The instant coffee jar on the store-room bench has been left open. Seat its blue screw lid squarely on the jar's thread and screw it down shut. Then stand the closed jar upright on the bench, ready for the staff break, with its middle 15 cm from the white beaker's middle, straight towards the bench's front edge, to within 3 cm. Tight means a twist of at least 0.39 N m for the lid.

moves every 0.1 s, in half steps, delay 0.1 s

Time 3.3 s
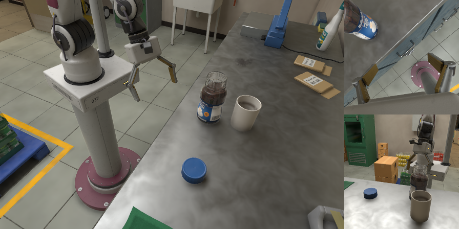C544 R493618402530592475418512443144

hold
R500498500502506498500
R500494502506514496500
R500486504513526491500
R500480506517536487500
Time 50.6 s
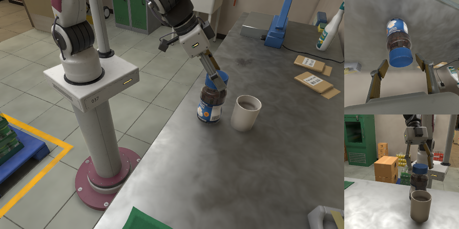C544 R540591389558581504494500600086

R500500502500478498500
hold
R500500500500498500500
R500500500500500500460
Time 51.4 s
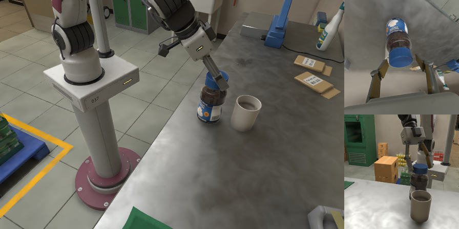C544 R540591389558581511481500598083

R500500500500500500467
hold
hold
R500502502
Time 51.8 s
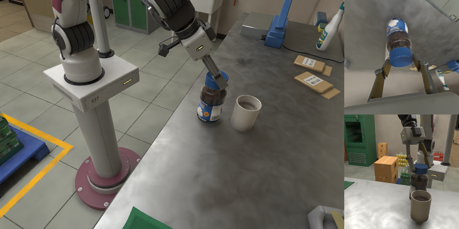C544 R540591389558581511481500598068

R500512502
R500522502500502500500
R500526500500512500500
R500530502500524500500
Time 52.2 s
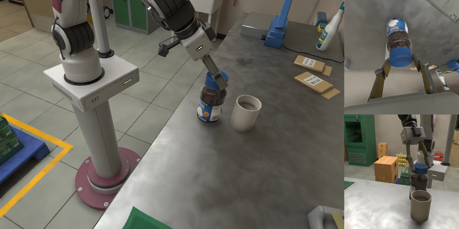C544 R540591389558581511481500598068

R500530502500536502500
R500530502500542504500
R500532502502546504500
R500532500502546504500
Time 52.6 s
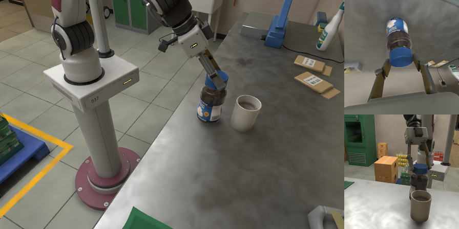C544 R540591389560580500500500600068

R500532500502540504500
R500532500502534504500
R500532500502530504500
R500532500502530504500
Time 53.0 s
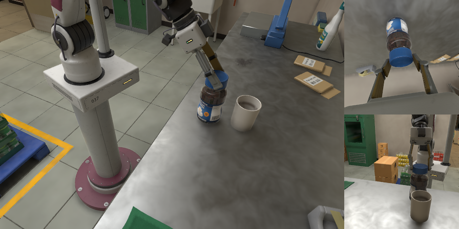C544 R540591389558580484527500596068

R500532502502528504500
R500532502502528504500
R500534502502526504500
R500536502502526504500
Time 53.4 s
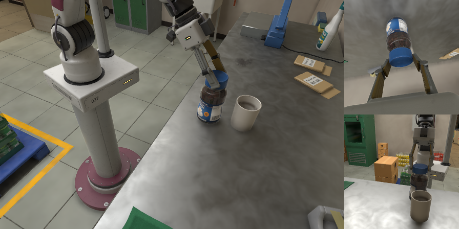C544 R540591389555580475542500591068

R500538500504528504500
R500540500504530504500
R500544500504532504500
R500546502504534504500
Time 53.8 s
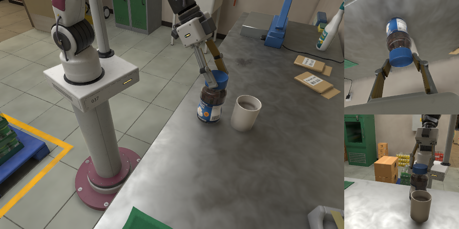C544 R540591389549580465557500582068

R500550500504538504500
R500552500504544502500
R500554500506548502500
R500554500506552502500
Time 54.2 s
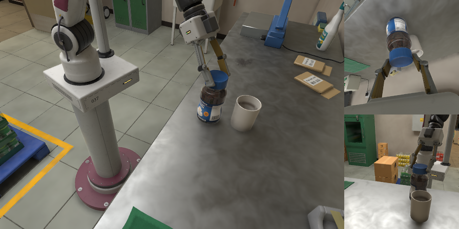C544 R540591389542579456572501570068

R500554500506552502500
R500552498506554502500
R498548498506552502500
R498544498508548501500
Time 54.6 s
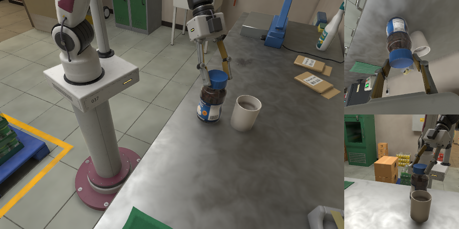C544 R540593389525579445590501543068

R498536498506542498500
R498512498506528498500
R498490498504514498518
R498484498
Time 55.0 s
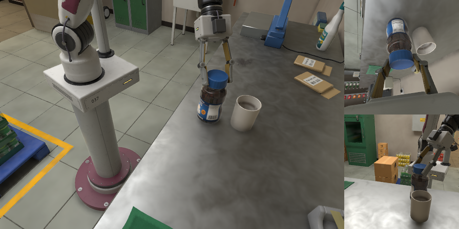C544 R540593389514580442597501524067

hold
hold
hold
hold
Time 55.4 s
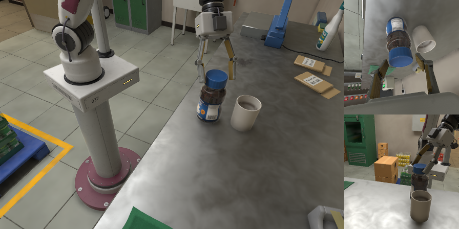C544 R540591389513581443597500522085

hold
hold
hold
hold
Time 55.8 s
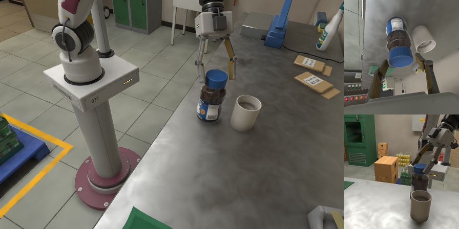C544 R540591389513581443598500522085

R493510515495486510500
R486520531490472519500
R481528545486460525500
R481526543484462525486
